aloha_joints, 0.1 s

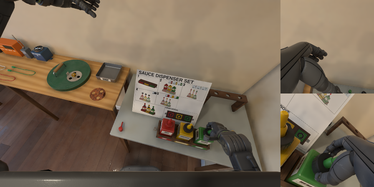R joints -37 23 14 129 10 -60 29, 315 -351 145, 0 0 -100, 93 -35 0, 40, tips 14 14 104, 21 66 105, 5 67 105, -8 35 48, -18 35 43. L joints 75 52 -43 105 82 -65 74, 561 144 611, 7 -81 -58, -99 -11 2, 81, tips 13 10 103, 18 -89 104, 3 -89 105, -11 -90 102, -24 -88 86. Torso joints 928. Base. Head 0 55. Camera 124 1 768, 57 0 -82, 0 -100 0
[1.306, 0.911, -0.749, 1.836, 1.436, -1.136, 1.296, 1.00, 0.013, 0.010, 0.103, 0.018, -0.089, 0.104, 0.003, -0.089, 0.105, -0.011, -0.090, 0.102, -0.024, -0.088, 0.086, -0.642, 0.406, 0.245, 2.245, 0.179, -1.053, 0.507, 0.50, 0.014, 0.014, 0.104, 0.021, 0.066, 0.105, 0.005, 0.067, 0.105, -0.008, 0.035, 0.048, -0.018, 0.035, 0.043, 0.928, 0.000, 0.000, 0.000, 0.001, 0.960]

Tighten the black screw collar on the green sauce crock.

[1.306, 0.912, -0.749, 1.842, 1.434, -1.136, 1.301, 1.00, 0.013, 0.010, 0.103, 0.018, -0.089, 0.104, 0.003, -0.089, 0.105, -0.011, -0.090, 0.102, -0.024, -0.088, 0.086, -0.566, 0.234, 0.227, 2.263, -0.059, -1.194, 0.648, 0.32, 0.016, 0.039, 0.098, 0.019, 0.053, 0.103, 0.005, 0.053, 0.101, -0.008, 0.035, 0.047, -0.018, 0.034, 0.044, 0.928, 0.000, 0.000, 0.000, 0.001, 0.960]
